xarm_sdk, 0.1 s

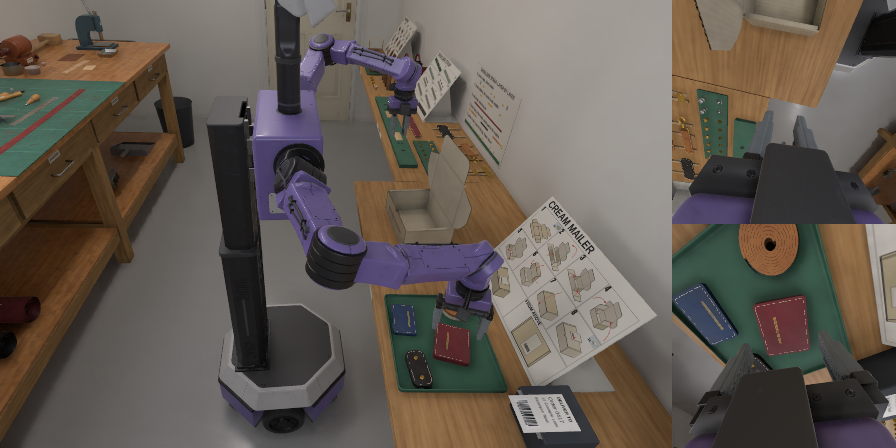R 435 -461 76, 0 -1 -100, 93 -36 0, 94. L 440 279 247, 0 0 -100, -100 0 0, 31. Base. Camera 44 -1055 841, 11 79 -60, 99 -11 5
right.set_servo_cartesian([435.3, -461.3, 76.1, -179.9, 0.5, 68.7])
right.set_gripper_position(850)
left.set_servo_cartesian([440.0, 278.6, 246.5, -179.9, 0.0, -90.0])
left.set_gripper_position(283)
base.move(0.0, 0.0, 0.0)

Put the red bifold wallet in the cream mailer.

right.set_servo_cartesian([435.4, -461.4, 36.4, -180.2, -0.1, 68.7])
left.set_servo_cartesian([439.9, 278.6, 246.6, -179.9, 0.0, -90.0])
